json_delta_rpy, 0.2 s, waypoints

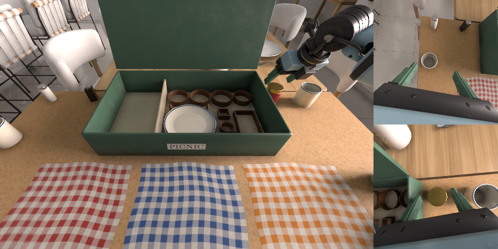R 711 -316 98, 48 7 -88, 14 -99 0, 72. L 486 533 183, 46 -10 -88, -18 -98 2, 88. Base. Head 0 48. Camera 241 0 393, 67 0 -74, 0 -100 0

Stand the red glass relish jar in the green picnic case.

{"right": {"position": {"x": 1.0, "y": 0.0, "z": -12.0}}, "left": {"rotation": {"roll": 0.0, "pitch": -0.1, "yaw": 0.1}}, "base": {"forward": 0.0, "left": -0.2, "turn_left": 0.0}}
